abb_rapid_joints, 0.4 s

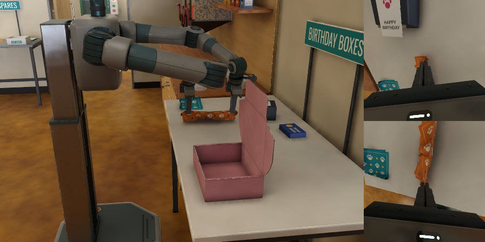R joints 77 12 -99 113 68 -67 107, 447 119 871, 2 31 -95, -4 -95 -31, 2. L joints 86 13 -105 76 81 -89 63, 670 107 869, 1 31 -95, -4 -95 -31, 2. Torso joints 743. Base. Camera 253 -1580 1474, 9 93 -36, 100 -10 -1
T_ROB_R: MoveAbsJ [77.4,11.6,-99.0,113.4,68.2,-67.4,107.5], vmax, fine, tool0;
T_ROB_R: g_MoveTo 2.0;
T_ROB_L: MoveAbsJ [85.5,12.6,-105.3,76.3,80.9,-89.1,63.2], vmax, fine, tool0;
T_ROB_L: g_MoveTo 2.0;
Set_torso [742.8];
Set_base [0.0,0.0,0.0];

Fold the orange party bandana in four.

T_ROB_R: MoveAbsJ [70.5,24.2,-99.5,119.0,60.2,-56.6,102.3], vmax, fine, tool0;
T_ROB_R: g_MoveTo 4.8;
T_ROB_L: MoveAbsJ [82.1,-0.3,-109.5,63.4,78.2,-94.1,64.1], vmax, fine, tool0;
T_ROB_L: g_MoveTo 4.7;
Set_base [0.1,-0.2,0.0];
